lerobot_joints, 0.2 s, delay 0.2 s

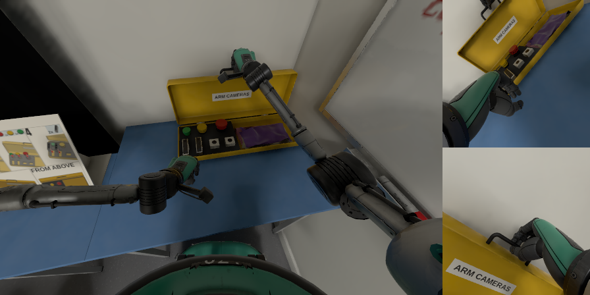R joints 55 11 -35 73 -4 -34 36, 759 -56 1035, 69 13 -71, 70 13 70, 4, tips 15 39 124, 21 58 125, 4 58 126, -13 58 122, -28 54 110. L joints 62 59 -94 141 7 -74 83, 361 95 852, 14 -3 -99, -97 19 -14, 11, tips 15 -34 124, 21 -60 126, 4 -60 125, -13 -60 122, -27 -63 109. Torso joints 267. Base. Head 0 46. Camera 124 0 1314, 62 0 -79, 0 -100 0
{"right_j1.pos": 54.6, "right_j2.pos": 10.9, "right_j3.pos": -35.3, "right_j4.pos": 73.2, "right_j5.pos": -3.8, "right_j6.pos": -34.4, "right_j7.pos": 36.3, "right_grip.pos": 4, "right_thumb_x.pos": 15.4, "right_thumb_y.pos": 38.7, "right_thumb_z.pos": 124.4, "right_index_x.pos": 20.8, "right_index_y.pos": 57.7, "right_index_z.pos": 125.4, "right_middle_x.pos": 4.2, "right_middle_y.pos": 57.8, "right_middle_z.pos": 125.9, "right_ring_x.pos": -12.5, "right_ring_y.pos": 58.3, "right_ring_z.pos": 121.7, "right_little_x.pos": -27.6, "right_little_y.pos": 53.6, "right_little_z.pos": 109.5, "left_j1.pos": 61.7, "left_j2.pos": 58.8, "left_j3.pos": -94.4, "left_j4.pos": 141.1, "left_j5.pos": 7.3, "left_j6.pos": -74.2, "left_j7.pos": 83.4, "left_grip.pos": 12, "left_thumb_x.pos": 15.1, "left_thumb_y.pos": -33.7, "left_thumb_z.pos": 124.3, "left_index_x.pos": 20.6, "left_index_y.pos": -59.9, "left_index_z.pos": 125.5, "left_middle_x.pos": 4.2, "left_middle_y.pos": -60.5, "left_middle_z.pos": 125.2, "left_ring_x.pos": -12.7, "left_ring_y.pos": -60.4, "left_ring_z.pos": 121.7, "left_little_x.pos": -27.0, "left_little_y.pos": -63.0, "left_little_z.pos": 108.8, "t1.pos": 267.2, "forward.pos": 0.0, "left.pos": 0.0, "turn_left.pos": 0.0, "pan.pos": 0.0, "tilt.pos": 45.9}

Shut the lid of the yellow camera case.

{"right_j1.pos": 48.8, "right_j2.pos": 14.9, "right_j3.pos": -34.5, "right_j4.pos": 86.1, "right_j5.pos": -2.8, "right_j6.pos": -41.4, "right_j7.pos": 35.9, "right_grip.pos": 0, "right_thumb_x.pos": 17.3, "right_thumb_y.pos": 58.7, "right_thumb_z.pos": 116.3, "right_index_x.pos": 20.2, "right_index_y.pos": 46.8, "right_index_z.pos": 121.4, "right_middle_x.pos": 4.3, "right_middle_y.pos": 49.7, "right_middle_z.pos": 121.9, "right_ring_x.pos": -12.3, "right_ring_y.pos": 55.1, "right_ring_z.pos": 120.7, "right_little_x.pos": -27.4, "right_little_y.pos": 54.0, "right_little_z.pos": 109.5, "left_j1.pos": 61.7, "left_j2.pos": 58.7, "left_j3.pos": -94.4, "left_j4.pos": 141.1, "left_j5.pos": 7.3, "left_j6.pos": -74.3, "left_j7.pos": 83.4, "left_grip.pos": 12, "left_thumb_x.pos": 15.1, "left_thumb_y.pos": -33.5, "left_thumb_z.pos": 124.3, "left_index_x.pos": 20.6, "left_index_y.pos": -60.0, "left_index_z.pos": 125.6, "left_middle_x.pos": 4.1, "left_middle_y.pos": -60.3, "left_middle_z.pos": 125.1, "left_ring_x.pos": -12.7, "left_ring_y.pos": -60.3, "left_ring_z.pos": 121.8, "left_little_x.pos": -27.1, "left_little_y.pos": -63.7, "left_little_z.pos": 108.8, "t1.pos": 267.2, "forward.pos": 0.0, "left.pos": -0.1, "turn_left.pos": 0.0, "pan.pos": 0.0, "tilt.pos": 45.9}
